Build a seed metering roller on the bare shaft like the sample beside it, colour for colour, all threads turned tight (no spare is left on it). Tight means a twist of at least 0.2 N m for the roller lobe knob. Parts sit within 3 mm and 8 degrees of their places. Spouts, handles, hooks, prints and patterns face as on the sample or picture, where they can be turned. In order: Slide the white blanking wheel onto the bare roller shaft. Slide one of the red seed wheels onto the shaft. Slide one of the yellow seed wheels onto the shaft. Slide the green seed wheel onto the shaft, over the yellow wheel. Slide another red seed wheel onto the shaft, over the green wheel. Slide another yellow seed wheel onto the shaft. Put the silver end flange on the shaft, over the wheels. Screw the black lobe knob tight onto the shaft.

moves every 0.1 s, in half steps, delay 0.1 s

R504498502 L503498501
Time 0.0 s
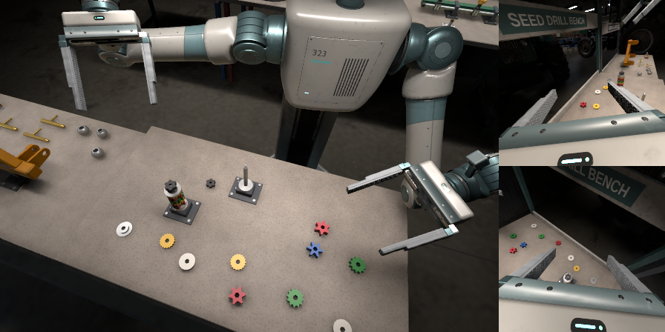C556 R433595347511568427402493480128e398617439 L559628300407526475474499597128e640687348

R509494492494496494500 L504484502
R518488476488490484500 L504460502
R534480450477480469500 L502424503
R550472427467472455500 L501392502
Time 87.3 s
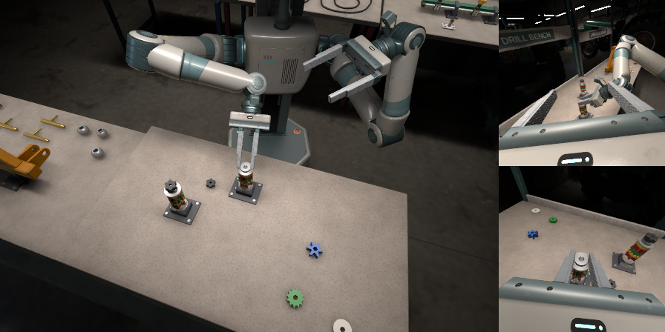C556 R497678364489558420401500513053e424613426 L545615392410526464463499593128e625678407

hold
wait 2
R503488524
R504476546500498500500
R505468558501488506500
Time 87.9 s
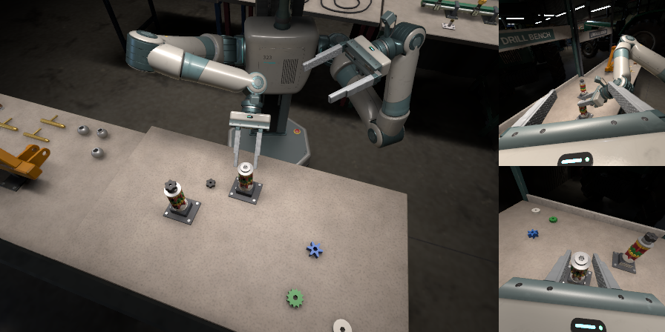C556 R498677367490558420401500513053e424611426 L545615392410526464463499593128e625679407

R502472555505472513500e466478539
R494492534510448526500e428498553
R481514517514428536505e396522567
R471530507516416542500e381544572
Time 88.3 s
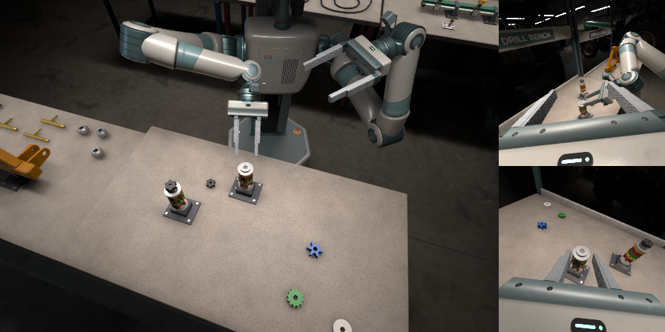C556 R497675374502562421402487487058e414610434 L545615392410526465463499593128e625679407

R465536508516414542500e389538579
R466536512513416540500e409530576
R468536513512420536500e429524568
R468536512512424536500
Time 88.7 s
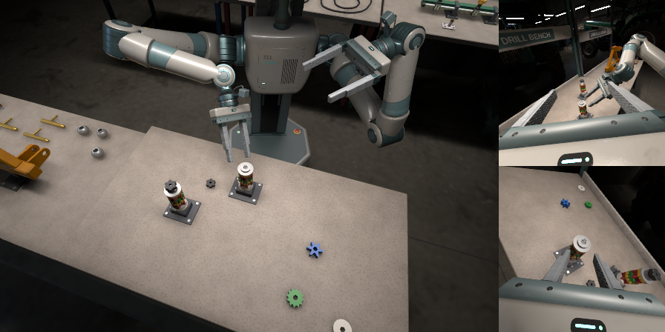C556 R490682375524573435429468437058e398615447 L545615392410526464463499593128e625679407

R467534508512426534500
R468532503512428534500
R467534499512428534500
R467536497512426536500e489548480
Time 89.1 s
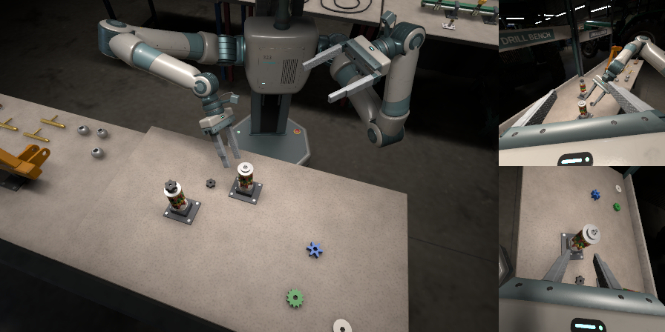C556 R485688376532582453468463413058e392619452 L545615392410526464463499593128e625679407

R463538498513424538500e492566465
R458540497513418540500e504562454
R454542498514412542500
R450542497515408546500
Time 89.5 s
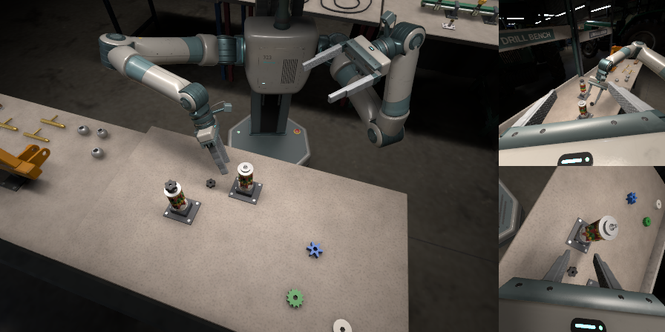C556 R478695375530591472513468406058e392628446 L545615392410526464463499593128e625679407

R448542498517406545500
R445542494517406545500
R445540492515410546500e554496442
R453534492513422538500e548494452
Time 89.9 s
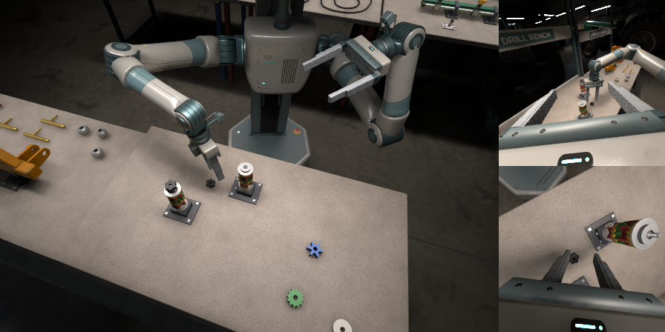C556 R468703373511599496571489430058e399630437 L545615392410526464463499593128e625679407

R464524496509440531500
R477512499506464519500
R488506501502482510500
hold
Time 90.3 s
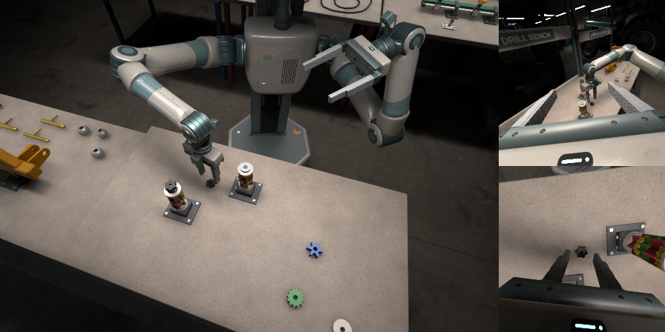C556 R464706373501600501585500447058e404629433 L545615392410526464463499593128e625678407

hold
hold
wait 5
R513498520500492500500
R526498541500482500500
